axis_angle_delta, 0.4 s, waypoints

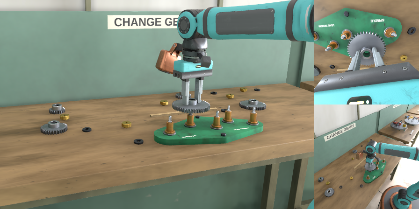R 477 50 103, 0 0 -100, 0 100 0, 33. Base. Camera -344 660 408, 82 -49 -30, -51 -86 2

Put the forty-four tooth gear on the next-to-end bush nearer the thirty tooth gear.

position: 0.0 0.0 -2.4; rotation: 0.05 -0.37 0.93 0.4; gripper: 2.3
base: 0.0 0.0 0.0
